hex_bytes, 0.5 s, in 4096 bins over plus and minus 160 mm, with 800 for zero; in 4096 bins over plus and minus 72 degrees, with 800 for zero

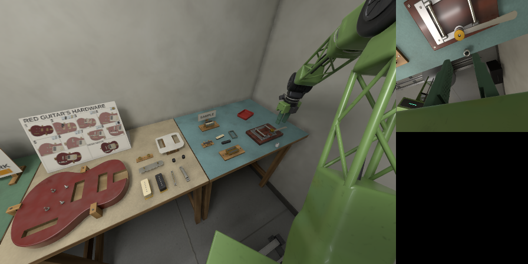R 496 478 639, 0 100 0, 95 0 31, 36. Base. Camera 635, 0 65 76, 100 0 0

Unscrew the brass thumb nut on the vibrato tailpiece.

800800800800800800A6F801800822
